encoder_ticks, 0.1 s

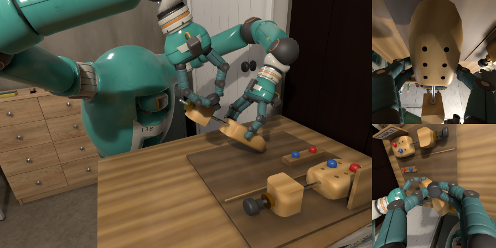R joints 130 75 -72 104 -67 79 5, 519 -117 1051, 19 35 -92, -52 -76 -39, 18, tips 0 -19 144, 12 16 146, -12 18 146. L joints 132 55 -103 86 -32 62 12, 514 9 926, -25 -53 -81, 89 -45 2, 75, tips 0 47 145, 12 -46 146, -12 -43 146. Torso joints 371. Base. Camera 789 -464 1160, -66 65 -37, 72 69 -8
3524,2897,1228,3226,1288,2952,2109,18,0,-19,144,12,16,146,-12,18,146,3556,2676,875,3025,1684,2758,2183,75,0,47,145,12,-46,146,-12,-43,146,371,0,0,2048

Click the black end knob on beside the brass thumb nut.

3520,3002,1286,3280,1353,2938,2082,3,0,10,130,12,-5,136,-12,-7,135,3511,2673,913,2962,1729,2793,2128,60,0,2,135,12,-12,139,-12,-8,137,371,0,0,2048
